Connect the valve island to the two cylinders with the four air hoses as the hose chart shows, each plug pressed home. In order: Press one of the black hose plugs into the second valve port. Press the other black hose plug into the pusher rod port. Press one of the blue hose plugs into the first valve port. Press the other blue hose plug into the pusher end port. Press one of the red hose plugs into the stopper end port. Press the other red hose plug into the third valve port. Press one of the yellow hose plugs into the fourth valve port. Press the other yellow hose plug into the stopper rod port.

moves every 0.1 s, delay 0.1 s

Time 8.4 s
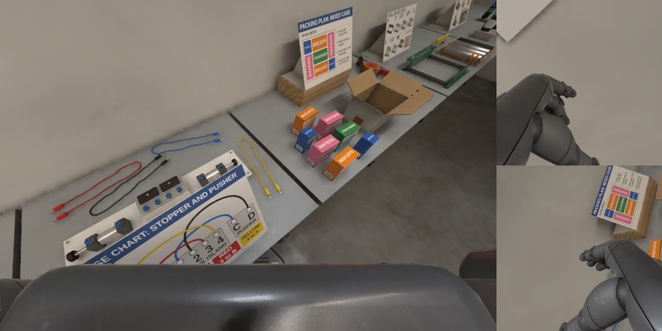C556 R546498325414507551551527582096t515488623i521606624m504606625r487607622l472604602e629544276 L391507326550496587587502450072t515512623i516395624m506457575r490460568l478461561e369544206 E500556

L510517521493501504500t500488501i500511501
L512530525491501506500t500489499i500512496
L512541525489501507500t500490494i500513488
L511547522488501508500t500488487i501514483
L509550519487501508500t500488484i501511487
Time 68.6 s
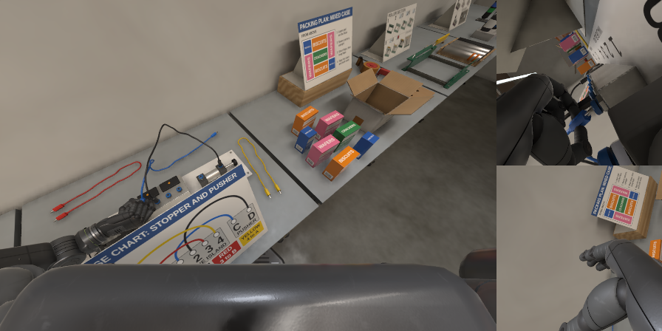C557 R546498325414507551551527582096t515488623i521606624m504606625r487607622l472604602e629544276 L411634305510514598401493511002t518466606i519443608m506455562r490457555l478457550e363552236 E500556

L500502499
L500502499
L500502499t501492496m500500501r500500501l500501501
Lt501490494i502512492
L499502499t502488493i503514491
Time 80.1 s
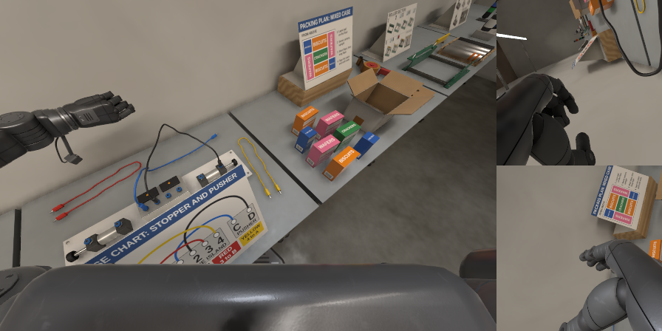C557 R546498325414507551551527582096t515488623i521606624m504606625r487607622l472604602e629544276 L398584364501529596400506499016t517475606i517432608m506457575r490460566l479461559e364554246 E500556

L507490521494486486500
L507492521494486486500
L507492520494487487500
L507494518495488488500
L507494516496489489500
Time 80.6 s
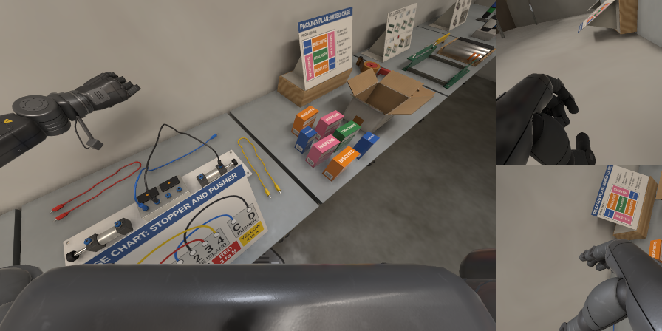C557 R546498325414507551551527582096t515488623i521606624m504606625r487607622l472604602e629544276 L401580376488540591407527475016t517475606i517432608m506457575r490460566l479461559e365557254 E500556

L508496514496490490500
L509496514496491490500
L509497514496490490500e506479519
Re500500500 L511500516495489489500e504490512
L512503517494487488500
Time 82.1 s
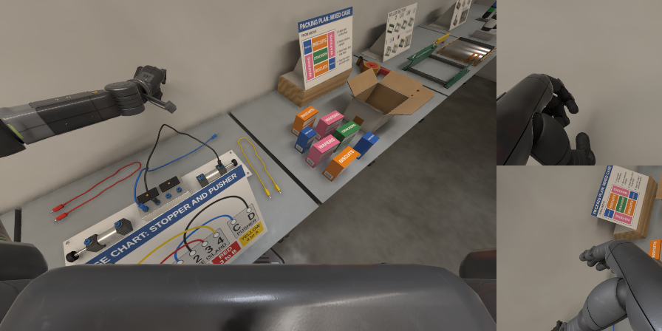C557 R546499325414507551551527582096t515488623i521606624m504606625r487607622l472604602e629544276 L420590396477577559478555419016t517475606i517432608m506457575r490460566l479461559e379549286 E500556

L516516503494486486500e523478525
L514513503495486487500e520489520
L515519500494486486500
L515517501494486486500
L514518501494486486500
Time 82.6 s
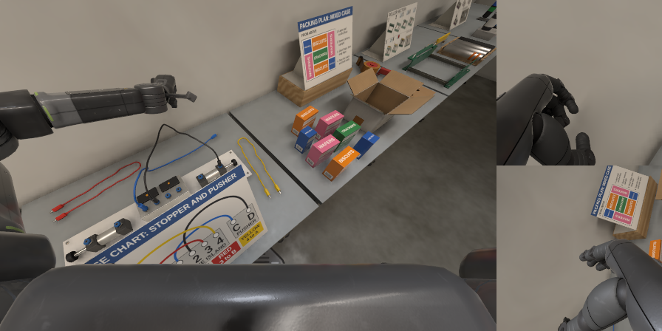C557 R546499325414507551551527582096t515488623i521606624m504606625r487607622l472604602e628544276 L428600397485588546512547413016t517475606i517432608m506457575r490460566l479461559e389545296 E500556

L515518501494486486500
L514518500494486486500
L515518500494486486500
L514518500494486487500
L514518500494487487500
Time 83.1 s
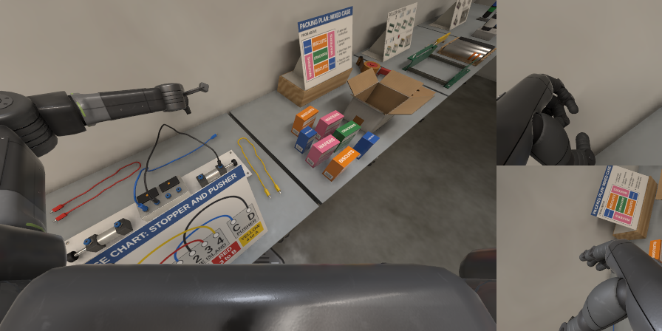C557 R546499325414507551551527582096t515488623i521606624m504606625r487607622l472604602e628544275 L436610397498594534543531415016t517475606i517432608m506457575r490460566l479461559e397550303 E500556

L513518500494487486500e515509509
L513519499494486486500e515509508
L513520499494486486500e516511508
L514521499495487487500
L518531499496491490500
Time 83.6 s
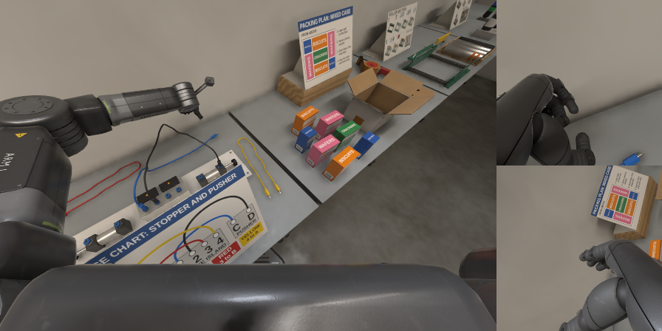C557 R546499325414507551551527582096t515488623i521606624m504606625r487607622l472604602e628544276 L444620397514596525568509427016t517475606i517432608m506457575r490460566l479461559e405556308 E500556

L523542499
L524547498500499499500
L522548498e528526505
L514540498e523521503
L507530499e517516501
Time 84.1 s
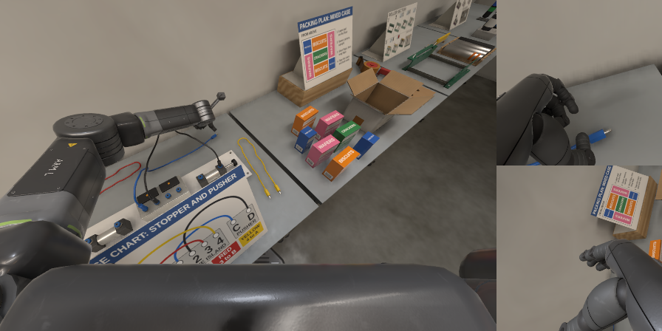C557 R546499325414507551551527582096t515488623i521606624m504606625r487607622l472604602e628544275 L455641397521595523574500433016t517475606i517432608m506457575r490460566l479461559e417568311 E500556

L502518499
L500506499
hold
hold
hold
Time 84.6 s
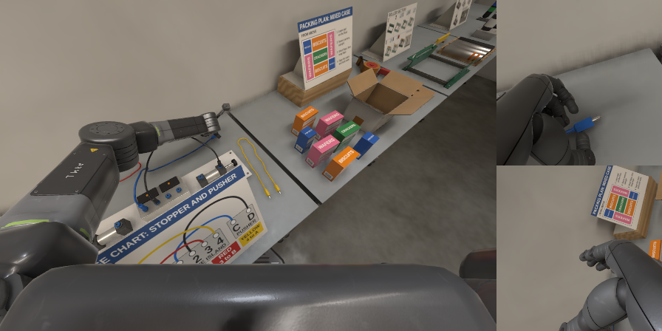C557 R546499325414507551551527582096t515488623i521606624m504606625r487607622l472604602e628544275 L457650397521595523574500433016t517475606i517432608m506457575r490460566l479461559e421573311 E500556

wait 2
L498498498
hold
L498499498
hold
L499499499
hold
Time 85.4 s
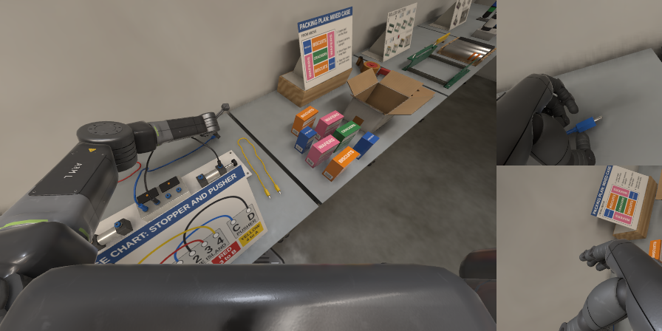C557 R546499325414507551551527582096t515488623i521606624m504606625r487607622l472604602e628544275 L457650397521595523574500433016t517475606i517432608m506457575r490460566l479461559e421573311 E500556

L499500500
L496505503500499500500
L495511505
L494515505500498500500
L496516503
L498515501
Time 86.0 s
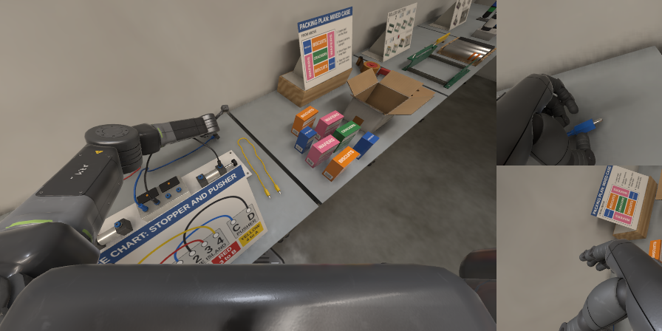C557 R546499325414507551551527582096t515488623i521606624m504606625r487607622l472604602e628544275 L455654399520595523575500434016t517475606i517432608m506457575r490460566l479461559e424575311 E500556

L499512500
L499510499
L499507499
L499504499
hold
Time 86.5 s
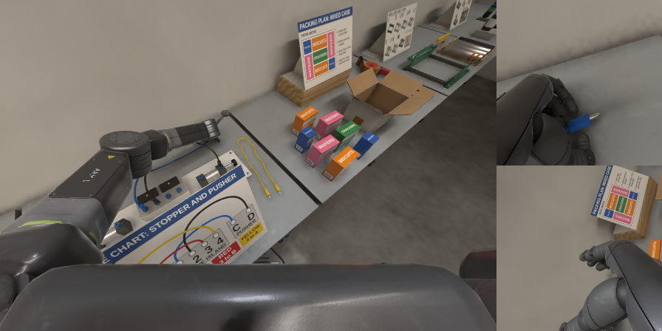C557 R546499325414507551551527582096t515488623i521606624m504606625r487607622l472604602e628544275 L455660399520595523575500434016t517475606i517432608m506457574r490460566l479461559e427580310 E500556

hold
Lt500499500i500502500
L499501499t501495500i501505500
hold
Li500505500
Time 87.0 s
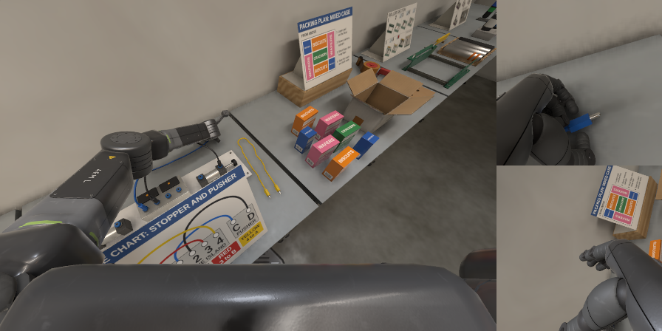C557 R546499325414507551551527582096t515488623i521606624m504606625r487607622l472604602e628544275 L455660399520595523575500434014t517474606i517433608m506457574r490460566l479461559e427580311 E500556

Li500505500
Lt500498500i500505500
Lt500498500i501505500
L500500498t500497500i501505500
Lt500498499i501503498
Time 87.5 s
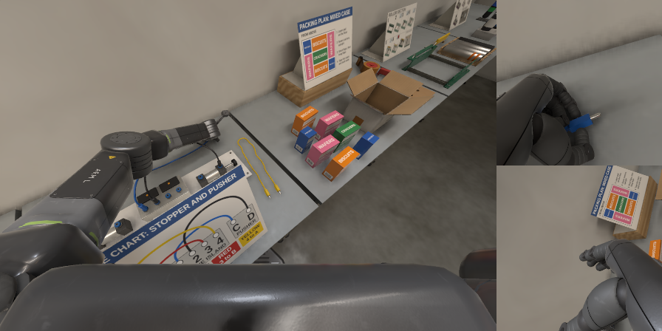C557 R546499325414507551551527582096t515488623i521606624m504606625r487607622l472604602e628544275 L455660399520595523575500434005t518469606i518440608m506457574r490460566l479461559e427580310 E500556

Lt501489495i502510494m500500498r500499498l500499498
Lt502482490i503517488m500500497r500500497l501500497
Lt502480489i503518488m500500497
Lt502479489i503519488m500500497r500500497l501500497
L497494500m500500497r500500497
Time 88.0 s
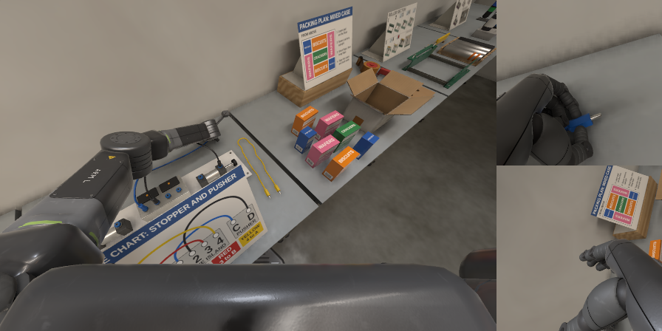C557 R546499325414507551551527582096t515488623i521606624m504606625r487607622l472604602e628544275 L455661399520595523575500434002t518467605i520443606m506457572r490460564l479461557e427580310 E500556

L494484501t503480488m500500497l500500498
L489470504501501502500t503479487m500500497r500500497l500500498e483481503
L485458505502505504500e476473503
L482453504503508508500m500500497r500499497l500499498e473470501
L480451503504512511500e472470499
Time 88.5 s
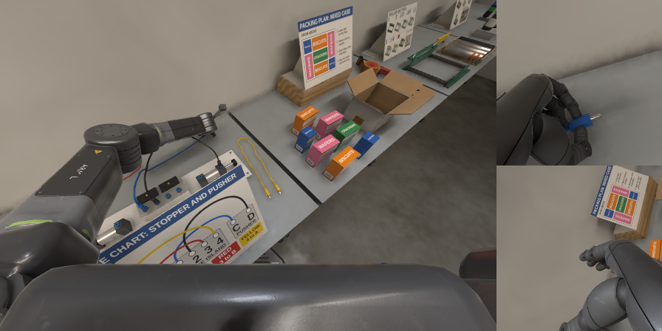C557 R546499325414507551551527582096t515488623i521606624m504606625r487607622l472604602e628544275 L451650400518595524574503432001t517466606i519443607m506457567r490460560l479461554e421573311 E500556

L479454502505514513500m500500497r500499498l500499498e472471496
L477454501505514514500
L475456499505514514500
L473458497505514514500m500499499r499499499l500499499
L470460495506514514500e469474484
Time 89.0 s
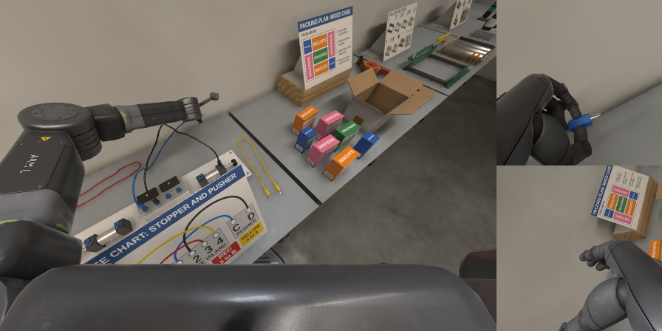C557 R546499325414507551551527582096t515488623i521606624m504606625r487607622l472604602e628544275 L441629402504596529556522420001t517466606i519443607m506457564r490459557l479459551e407559308 E500556

L468461493506514514500
L466464490505514514500t504480486m500499499r500498499
L463469487505514514500
L461473484505515514500
L460478481505514514500e466489465
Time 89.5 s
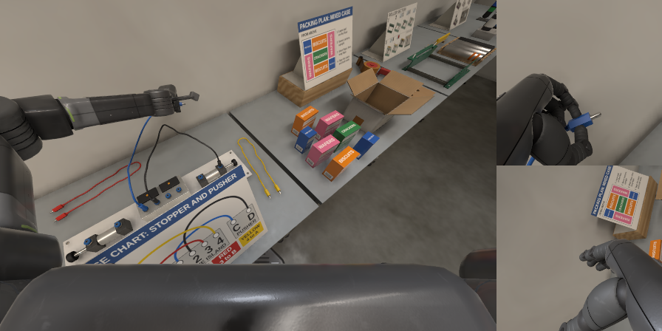C557 R546499325414507551551527582096t515488623i521606624m504606625r487607622l472604602e628544275 L423609398487591540524542412002t519466606i519443607m506455562r490457556l478458551e390548298 E500556

L460483477505514514500e466492460
L461488474505514513500e469497459
L462493470505514514500
L464496467506514514500
L470501462505514514500
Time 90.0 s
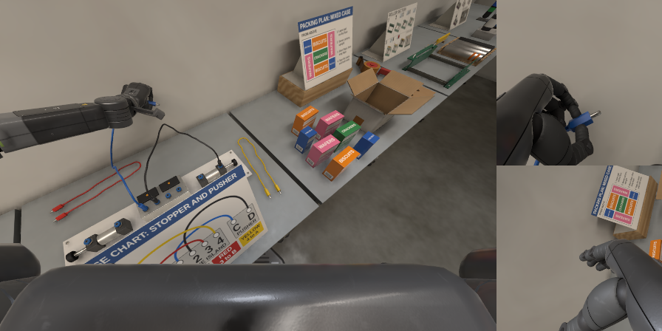C557 R546498325414507551551527582096t515488623i521606624m504606625r487607622l472604602e629544276 L403600387477582552490551415002t519466606i519443607m506455562r490457556l478458551e374545277 E500556

L477503457505514514500
L492501456505515514500
L509499457505515514500
L525495462505514514500
L536494467505514514500
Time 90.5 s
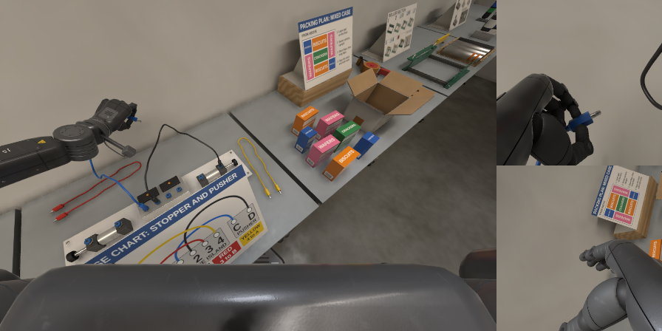C557 R546498325414507551551527582096t515488623i521606624m504606625r487607622l472604602e629544276 L395601367473570566457552426002t520466606i519443607m506455562r490457556l478458551e365550253 E500556

L541494474505514513500
L544496478505514513500
L544497481505514514500
L546499481505515514500
L547502482505515514500
